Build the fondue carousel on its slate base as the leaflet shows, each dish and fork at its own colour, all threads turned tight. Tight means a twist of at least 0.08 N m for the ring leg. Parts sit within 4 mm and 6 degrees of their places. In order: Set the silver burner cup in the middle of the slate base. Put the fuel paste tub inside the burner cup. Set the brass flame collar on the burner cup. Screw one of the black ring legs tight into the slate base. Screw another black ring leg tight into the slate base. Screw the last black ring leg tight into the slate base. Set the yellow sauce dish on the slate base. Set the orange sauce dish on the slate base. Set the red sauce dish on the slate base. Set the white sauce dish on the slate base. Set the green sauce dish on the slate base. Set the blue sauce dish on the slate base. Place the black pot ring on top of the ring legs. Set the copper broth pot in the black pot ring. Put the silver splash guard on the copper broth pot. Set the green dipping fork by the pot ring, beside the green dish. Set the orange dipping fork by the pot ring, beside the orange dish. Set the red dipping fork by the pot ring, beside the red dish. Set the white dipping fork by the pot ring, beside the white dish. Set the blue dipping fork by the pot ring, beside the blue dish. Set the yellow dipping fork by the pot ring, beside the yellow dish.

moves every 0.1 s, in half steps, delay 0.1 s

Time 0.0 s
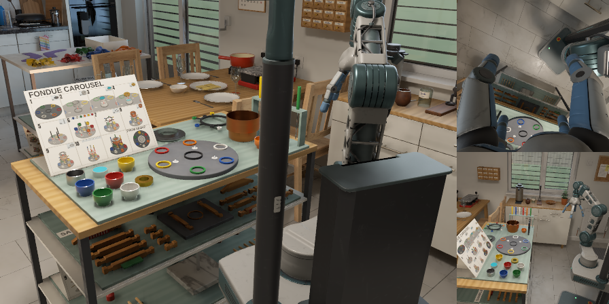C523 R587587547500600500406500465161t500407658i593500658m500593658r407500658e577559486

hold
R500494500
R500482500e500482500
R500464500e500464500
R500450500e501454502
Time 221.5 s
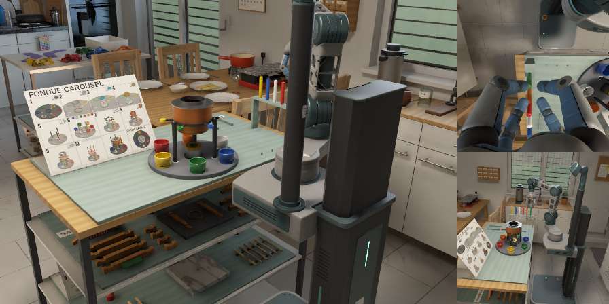C523 R567597667500600500400500508031t500475657i525500657m500525657r474500657e576542596

R509504505
hold
hold
hold
hold
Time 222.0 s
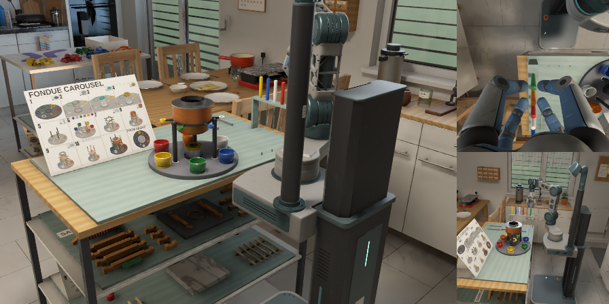C523 R569598668500600500400500508032t500475657i525500658m500525657r474500657e576542597

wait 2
R498510501
R499524498
R499542498
R499552498t500504500i494500500m500496500r505500500
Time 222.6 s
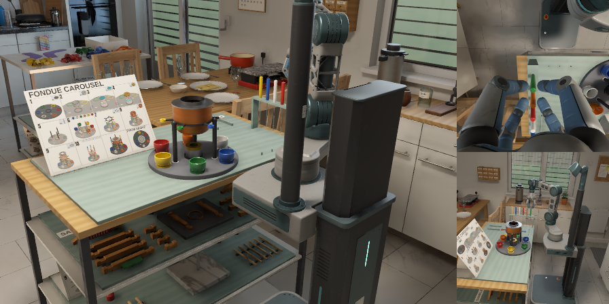C523 R569601668500600500400500508032t500475657i525500658m500525657r474500657e577542597

R499548498
R499534498t500504500i494500500m500495500r505500500
R500518500t500505500i494500500m500495500r505500500
R500506500i494500500m500495500r505500500
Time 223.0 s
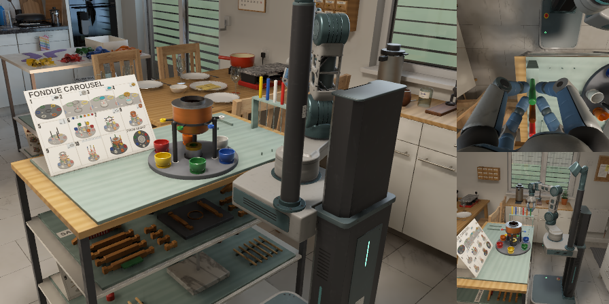C523 R569610667500600500400500508023t500479657i520500658m500521657r479500657e577542596

Rt500505500i494500500m500495500r505500500
Rt500505500i494500499m500495500r505500500
Rt500505500i494500499m500495500r505500500
Rt500501500i499500499m500495500r501500500
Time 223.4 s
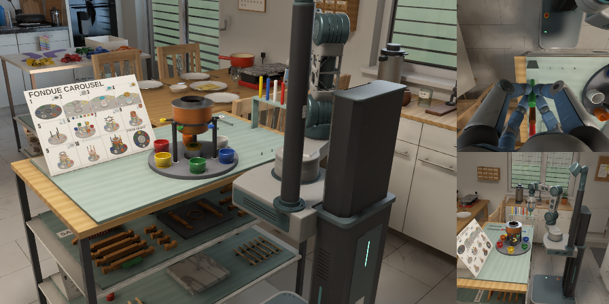C523 R569610668500600500400500508012t500484658i514500658m500516657r484500658e577542596

Rt500501500i498500499m500499500r502500499
R500494500t500508496i487500493m500489494r513500493
R500480500t500515491i476500486m500479487r523500486
R500458500t500519488i471500481m500473482r529500481
R500434500t500518489r528500482
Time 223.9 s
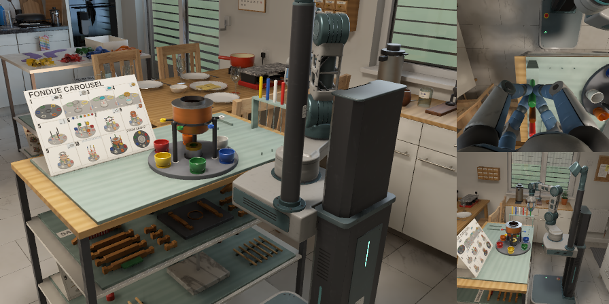C523 R569609668500600500400500508008t500486657i512500657m500513657r485500657e577542596

R500426500
R500438500
R500460500t500517490
R500478500
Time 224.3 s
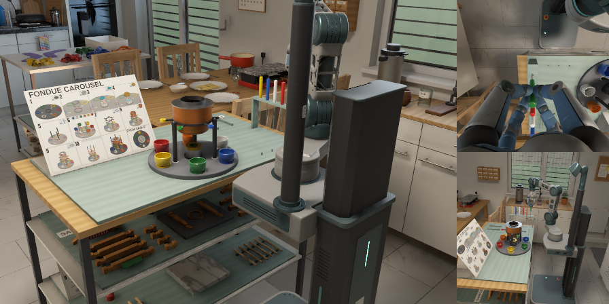C523 R569595667500600500400500508007t500487656i512500657m500513657r486500657e576542597

R500490500
hold
hold
hold
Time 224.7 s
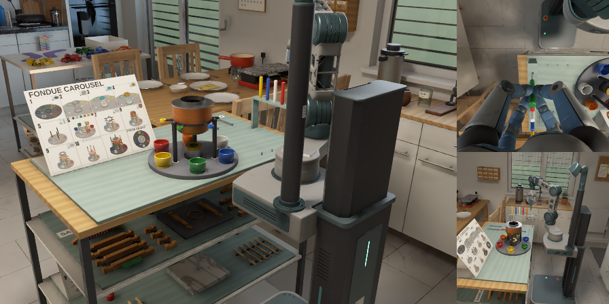C523 R569592668500600500400500508007t500487656i512500657m500513657r486500657e576542597

R499486498
R497470499
R497454499
R497446499
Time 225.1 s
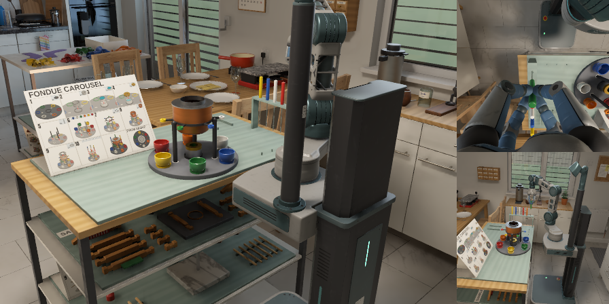C523 R569588667500600500400500508007t500487656i512500657m500513657r486500657e575542598

R497442499
R494442496
R473452482500496500500
R449464465500488500500e495502489
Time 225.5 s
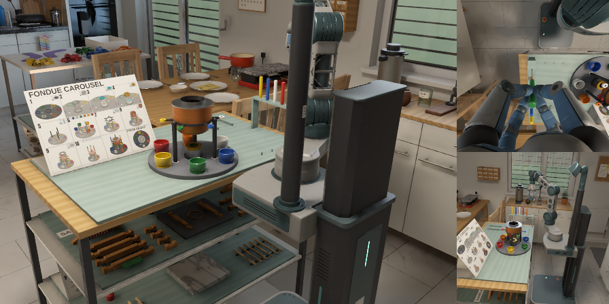C523 R568576667500600500400500508007t500487656i512500657m500513657r486500657e574542601

R424478444500474500500
R406490430500458500500
R396498419500442500500
R394502414498432501500
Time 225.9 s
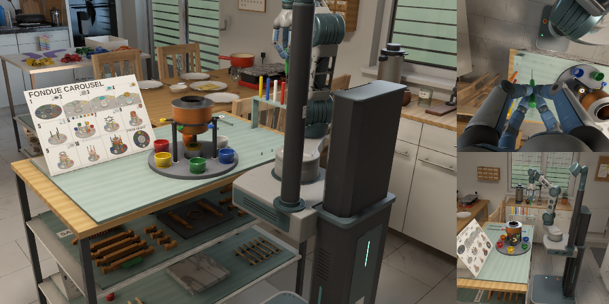C523 R551572655500600501401500486007t500487656i512500657m500513657r486500657e573543596

R398504410498428501500
R402506408498428501500
R404506404498428501500
R405504402496428502500
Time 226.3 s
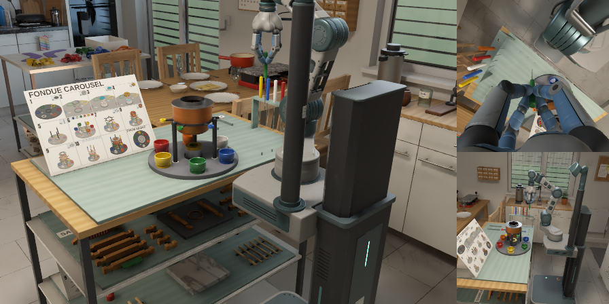C523 R530573636501600501420501440007t500487656i512500657m500513657r486500657e574545592

R406502399496428502500
R408502398496428502500
R406502399498430501500
R403500402498436501500
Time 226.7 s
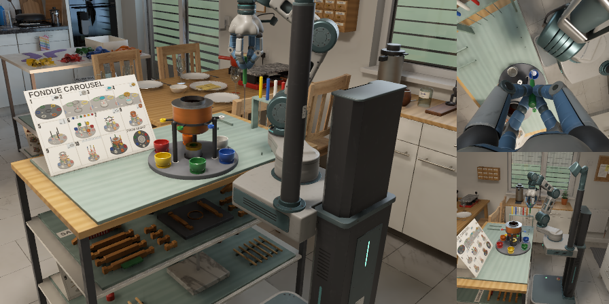C523 R512573615500600501460501408007t500487656i512500657m500513657r486500657e572547600

R396498410496450502500
R390496420496466502500
R380496441498482501500
R372496462
